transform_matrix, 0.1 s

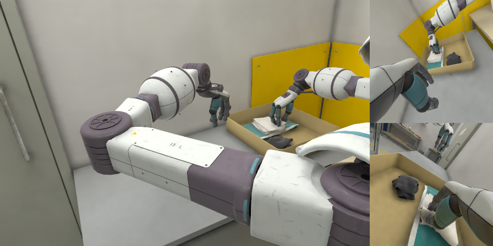R 869 -404 56, 1 16 -99, 11 98 16, 5, tips 22 40 154, 31 65 155, 7 66 155. L 781 6 220, 0 0 -100, -47 88 0, 46, tips 21 -25 153, 29 -91 154, 6 -91 154. Base. Camera -85 524 704, 83 -35 -44, -42 -90 -8
right matrix: -0.994 0.112 0.008 0.869 0.111 0.981 0.160 -0.404 0.010 0.160 -0.987 0.056; gripper: 0.005; thumb: 0.022 0.040 0.154; index: 0.031 0.065 0.155; middle: 0.007 0.066 0.155
left matrix: -0.884 -0.467 -0.001 0.781 -0.467 0.884 0.001 0.006 0.001 0.001 -1.000 0.220; gripper: 0.046; thumb: 0.021 -0.025 0.153; index: 0.029 -0.091 0.154; middle: 0.006 -0.091 0.154
base: 0.000 0.000 0.000

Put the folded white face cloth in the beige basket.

right matrix: -0.994 0.111 0.008 0.869 0.111 0.981 0.160 -0.405 0.010 0.160 -0.987 0.056; gripper: 0.000; thumb: 0.026 0.078 0.139; index: 0.028 0.041 0.144; middle: 0.007 0.053 0.148
